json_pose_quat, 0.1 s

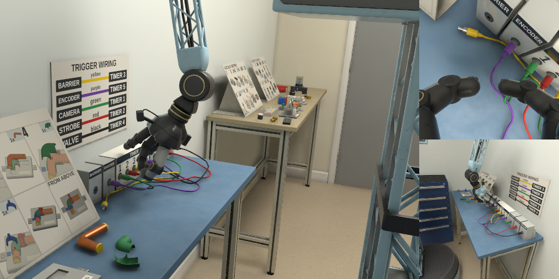R 553 -138 947, 47 18 -87, 58 -80 15, 23, tips 0 -24 158, 30 122 160, 0 22 160, -30 124 157. Camera 48 921 1350, 28 -93 -25, -95 -30 6
{"arm": {"position": [0.553, -0.138, 0.947], "rotation": [0.008, -0.914, -0.313, -0.259], "gripper": 0.023, "thumb": [0.000, -0.024, 0.158], "index": [0.030, 0.122, 0.160], "middle": [0.000, 0.022, 0.160], "ring": [-0.030, 0.124, 0.157]}}

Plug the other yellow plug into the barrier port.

{"arm": {"position": [0.537, -0.120, 0.946], "rotation": [0.043, -0.870, -0.421, -0.252], "thumb": [0.000, -0.025, 0.158], "index": [0.030, 0.126, 0.156], "ring": [-0.030, 0.125, 0.157]}}
